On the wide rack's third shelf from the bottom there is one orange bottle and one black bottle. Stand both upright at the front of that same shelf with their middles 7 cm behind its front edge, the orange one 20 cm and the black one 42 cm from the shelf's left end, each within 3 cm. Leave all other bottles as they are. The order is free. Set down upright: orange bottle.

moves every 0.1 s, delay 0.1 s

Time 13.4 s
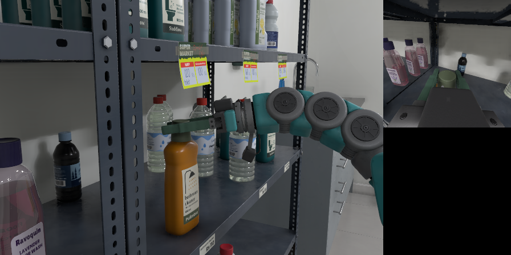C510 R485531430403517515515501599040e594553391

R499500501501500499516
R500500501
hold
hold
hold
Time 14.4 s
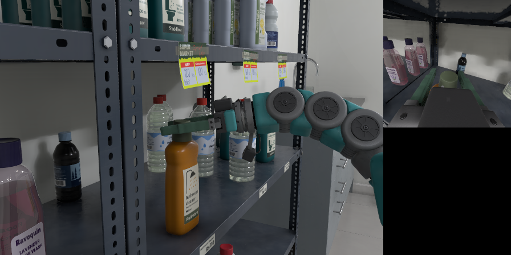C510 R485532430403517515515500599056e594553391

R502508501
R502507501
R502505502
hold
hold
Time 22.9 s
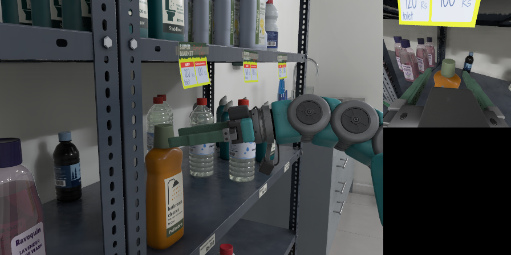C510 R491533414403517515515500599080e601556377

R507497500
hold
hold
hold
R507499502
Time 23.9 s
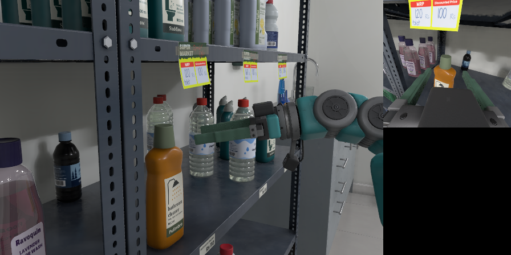C510 R503532415403517514515500599080e609558378

R515510526500500499500
R510511531
R502513535
R496513535500500498500
R489512535
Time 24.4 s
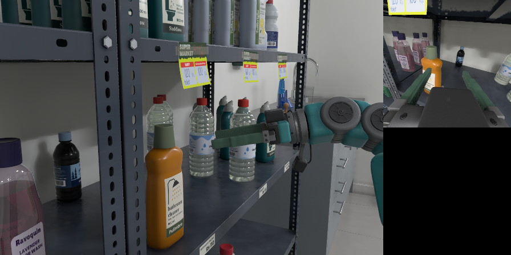C510 R510538429403518514514500599080e615561388

R483511534
R477511531
R473510527499500499500
R471509523
R469510522500501499500
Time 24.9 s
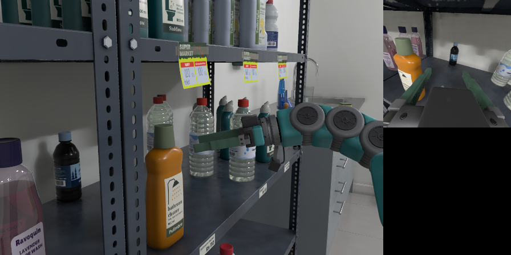C510 R500544447403521513513500599080e607559404

R467510521
R467508520500500500500e473497516
R466507518
R465507518500500500500
R466507515500500500500
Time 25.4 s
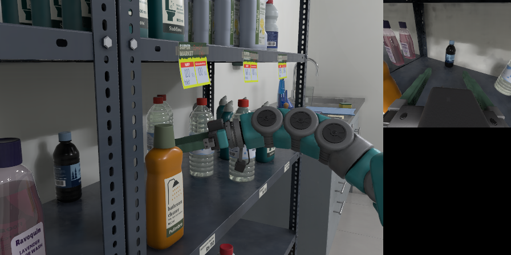C510 R481549458403522513513500599080e592557414

R465508514
R464506512500500500500
R465505509
R464506508500500500500
R464506507
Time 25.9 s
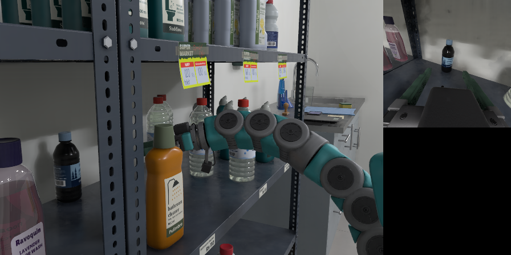C510 R461552465404524512512500599080e575556423

R463508506500500500500
R464509505
R467506503500500500500
R471505503
R476505503
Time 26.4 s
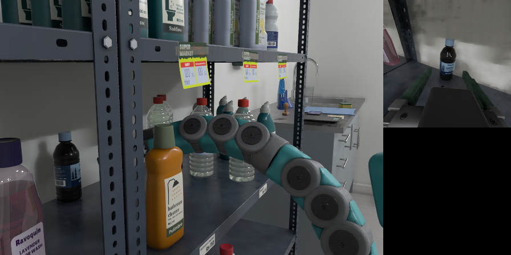C510 R441557468404526511512500599080e556558428

R482504503
R486503503
R490503502500500500500
R496501501
hold
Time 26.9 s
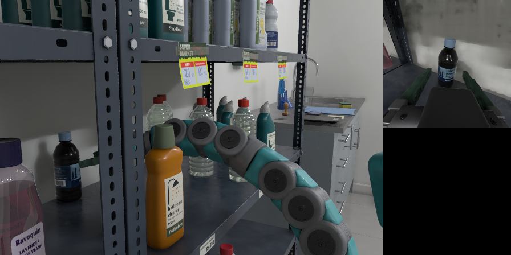C510 R430559469404526511512500599080e547560430

hold
hold
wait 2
R502498499
hold
R502498499
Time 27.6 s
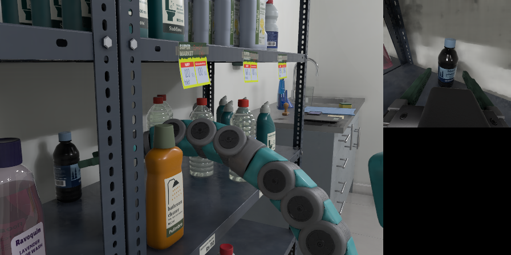C510 R430559469404526511512500599080e547560430

hold
hold
R498500500
R494500500
R491502501
R490502502
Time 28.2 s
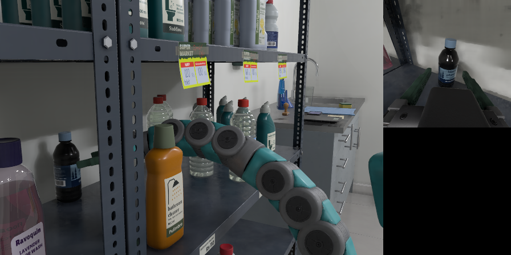C510 R429559469404526511512500599080e545560430

R488503502
R486504502
R484505503
R484505503
R485504503
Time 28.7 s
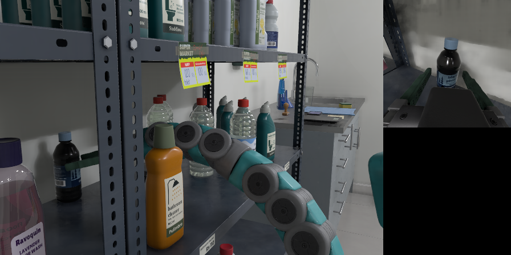C510 R421562470404526511512500599080e538562432

R486502502
R487502502
R489502502
R491502501
R493502500
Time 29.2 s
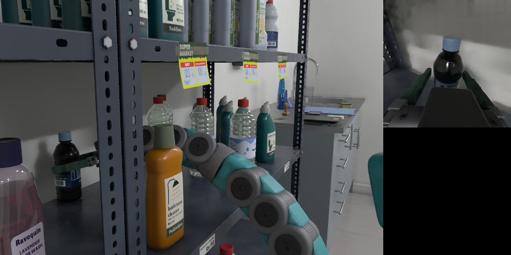C510 R413564471404526511512500599080e530564434

R496501499
hold
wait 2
R501499500500500500460
R501499500500500500460
R501499501500500500460
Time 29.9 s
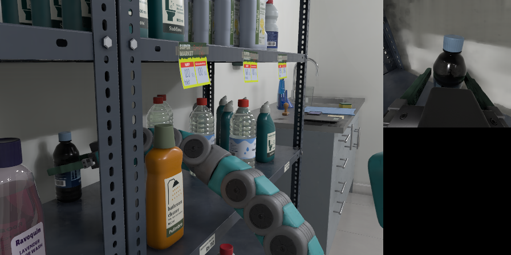C510 R410565471404526511512500599080e528565434

hold
R502499500500500500460
R501499499500500500460
R501499499500500500490
R501499500500500500490
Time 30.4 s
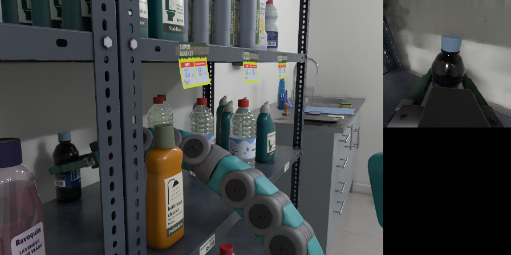C510 R410565471404526511512500599066e528565434

R501499500500500500490
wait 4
R501497500
R502495500
R502490500
R502486500
R502483501
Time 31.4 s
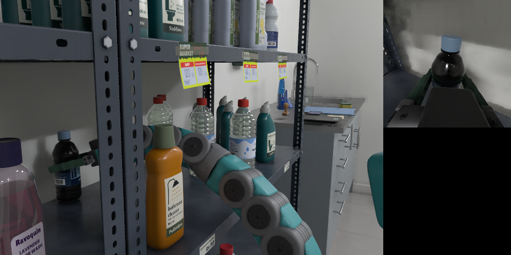C510 R410563471404527511512500599066e527565434

R502482501
R504485500500500501500
R507486500
R513488500
R517491500
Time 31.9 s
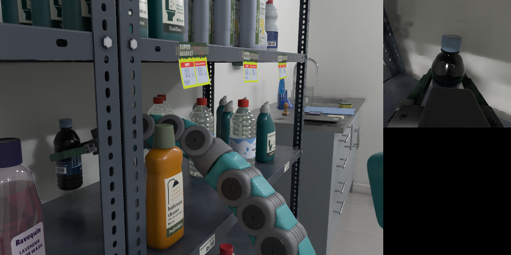C510 R412555471404526511512500599066e526564434

R520494499
R523495498
R526497497
R527499498
R529496498
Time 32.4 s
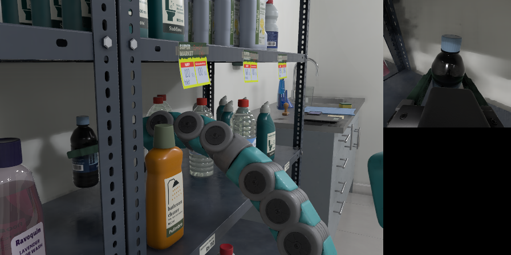C510 R424554470404525512512500599066e537560432

R531496497
R530498497
R531497498
R531497498
R531497499
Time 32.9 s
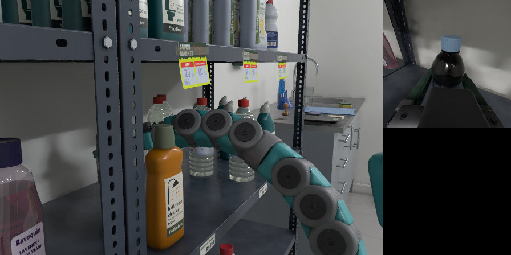C510 R441553469404525512512500599066e554557429

R531497498
R529499498
R529501498e523499493
R531498498e525499491
R532497497
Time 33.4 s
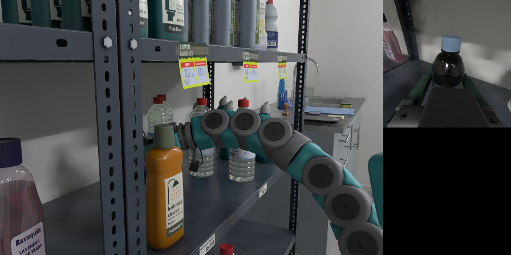C510 R457553468404525512512500599066e569557426

R531499498
R531498498
R531497497
R531499497
R530499497
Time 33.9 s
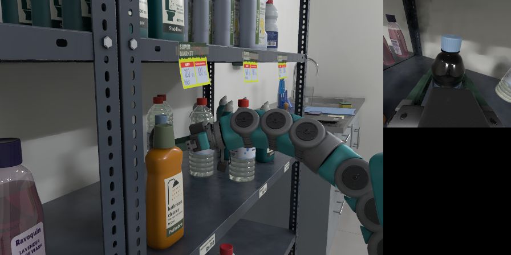C510 R475553466404526512512500599066e584557422

R529498497
R528498498
R526500499
R524501500
R522501499
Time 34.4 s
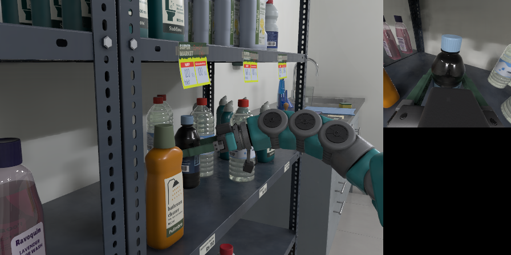C510 R490553465404525512512500599066e597560419

R522501498
R520502498
R518503499
R515504500
R513503500
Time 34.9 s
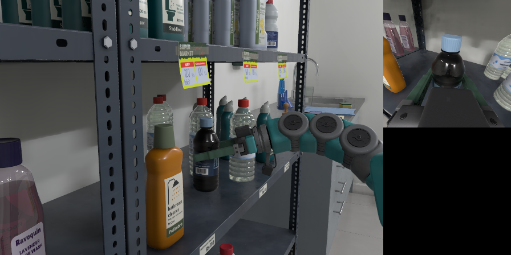C510 R502555464404526511512500599066e606562417

R510503500
R507504500
R504504500
R503502500
hold
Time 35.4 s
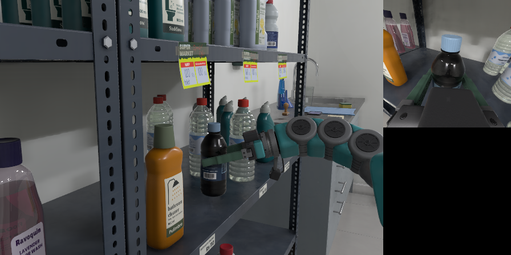C510 R506558464404526511512500599066e611565416

R500499500
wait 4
R499499500
R499500500
R499500500
hold
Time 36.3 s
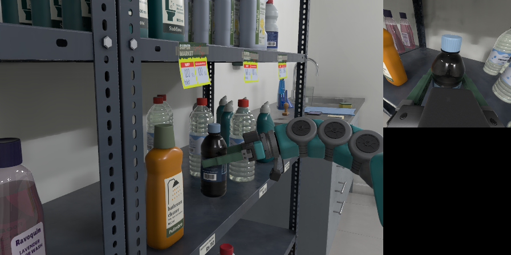C510 R506558464404526511512500599066e611565416

hold
R500501500
R500502501
R500504501
R500505500
R500507499
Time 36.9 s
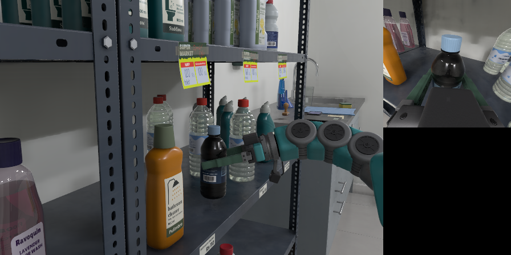C510 R506560464404525512512500599066e611566416

R500508499
R500507500
R500506501
R501504501
R501502501
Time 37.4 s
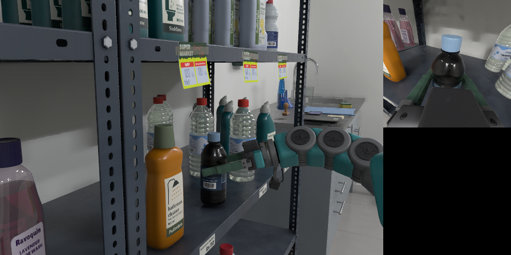C510 R506564464404526511512500599066e613568416

hold
hold
hold
R500500501
R499502501500500500514
hold
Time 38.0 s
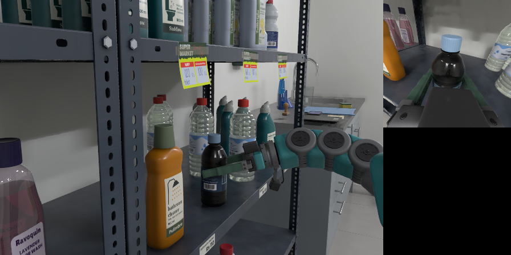C510 R506565464404526511512500599066e613569417

hold
hold
hold
R502500500
R506500499
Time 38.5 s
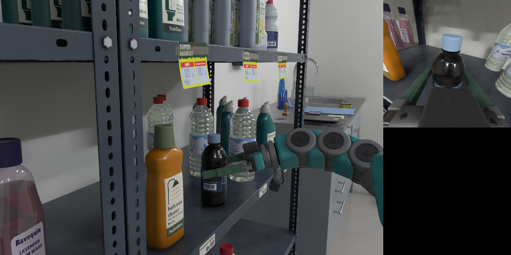C510 R506565464404526511512500599080e613569417

R509498499
R511496499
R513496498
R516495498
R518494498
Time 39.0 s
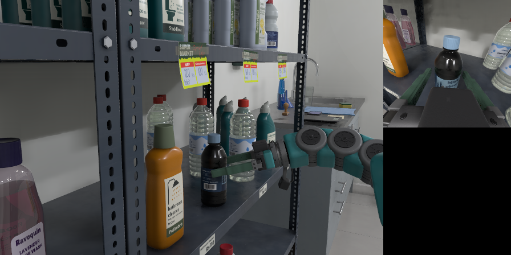C510 R512563463404526511512500599080e617570415

R519493498e508499492
R520493497
R520494496
R520494497
R520495497
